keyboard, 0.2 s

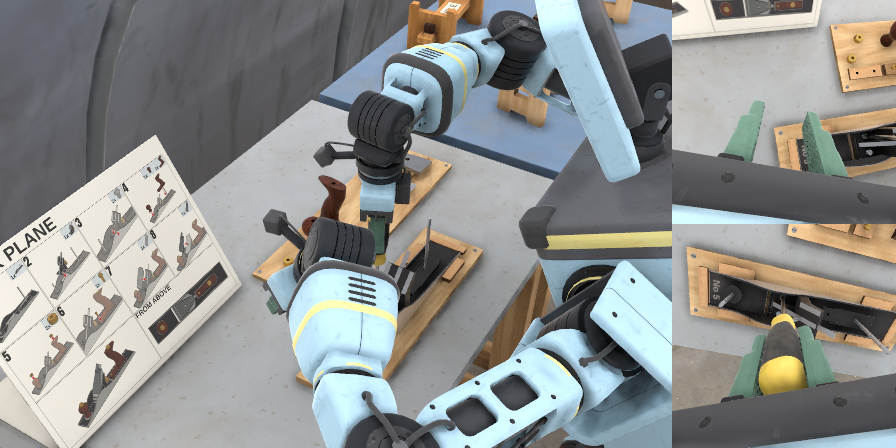R 64 834 993, 1 100 0, 12 0 99, 29. L -68 845 872, -34 82 45, 79 -1 61, 38. Base. Camera 1025, 0 63 78, 100 0 0

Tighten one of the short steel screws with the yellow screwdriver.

R> r4 q9 x29
